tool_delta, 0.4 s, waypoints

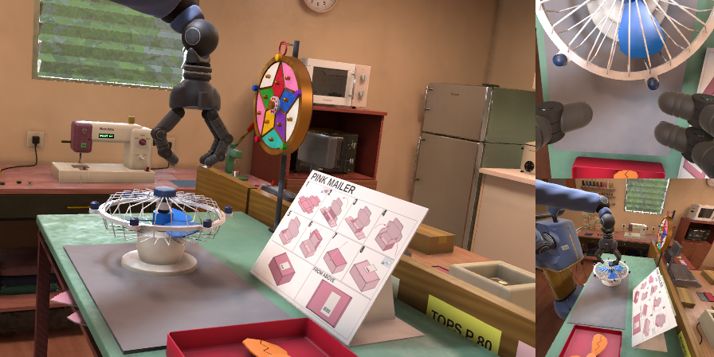R -149 189 1262, 0 100 0, 88 0 47, 55, tips 0 -39 164, 15 38 165, -15 38 165. Base. Camera 1333, 2 16 99, 99 -10 0

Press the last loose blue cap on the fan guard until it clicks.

done
